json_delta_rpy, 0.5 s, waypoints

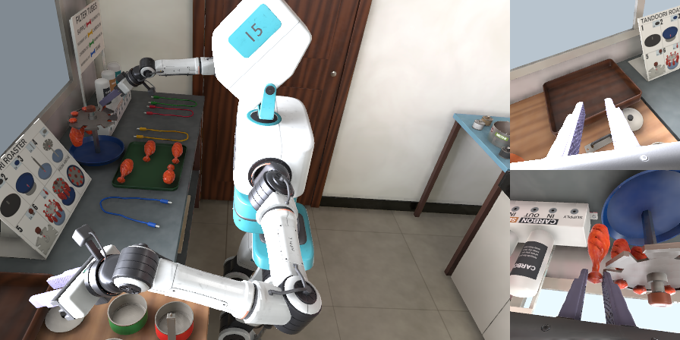R 696 -497 1028, 74 -9 -66, 12 99 0, 25. L 495 517 1127, 76 -24 -60, -30 -95 0, 35. Base. Camera 161 998 1793, -7 -81 -58, -100 1 10

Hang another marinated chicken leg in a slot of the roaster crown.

{"right": {"position": {"x": 4.4, "y": 34.9, "z": -5.1}, "rotation": {"roll": 0.0, "pitch": 0.0, "yaw": 0.1}, "grip": 0.17}, "left": {"position": {"x": -0.5, "y": 0.2, "z": 0.2}, "rotation": {"roll": -0.1, "pitch": -0.1, "yaw": -0.1}}}
